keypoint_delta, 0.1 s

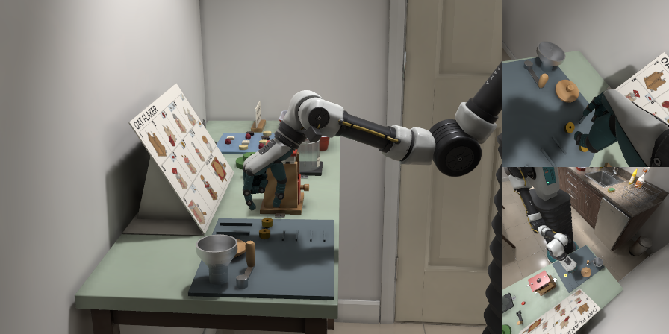R 10 519 1302, 0 100 0, -98 0 -20, 22, tips 15 21 124, 15 72 125, 6 44 74, -10 40 66, -22 39 60. Base. Camera 609, -1 32 95, 100 4 0

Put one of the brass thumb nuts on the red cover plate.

R500507500503500501495500499t500500500i500501500m500500500r500500500l500500500 B500500500
